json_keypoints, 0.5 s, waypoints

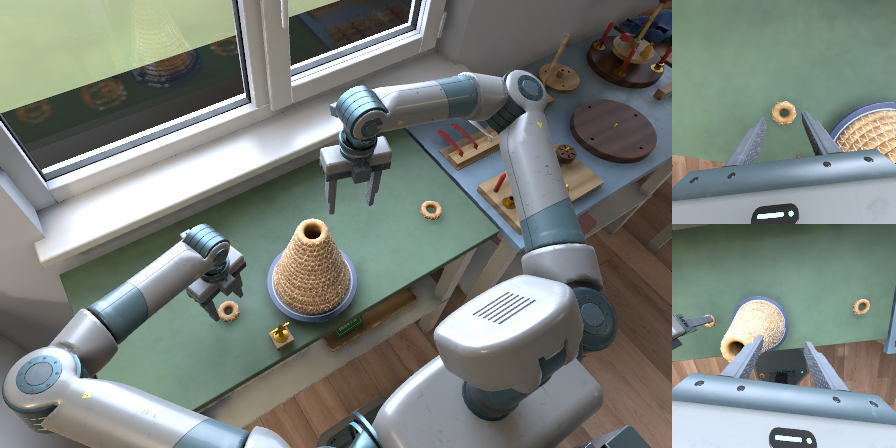R 519 -97 281, 0 1 -100, -26 -97 -1, 76. L 552 211 56, 0 0 -100, 34 -94 0, 66. Base. Camera 31 286 1131, 45 -32 -83, -53 -85 4
{"right": {"points": [518.5, -98.2, 400.6, 531.4, -51.2, 281.0, 506.5, -143.4, 280.2]}, "left": {"points": [551.6, 211.6, 176.1, 566.2, 171.0, 56.2, 537.0, 251.6, 56.0]}, "base": [0.0, 0.0, 0.000]}

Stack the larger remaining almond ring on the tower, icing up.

{"right": {"points": [530.4, -285.4, 283.1, 543.0, -239.2, 163.1, 518.1, -331.5, 163.0]}, "left": {"points": [551.6, 211.3, 176.2, 566.1, 170.7, 56.3, 537.0, 251.3, 56.1]}, "base": [0.0, -0.1, 0.000]}
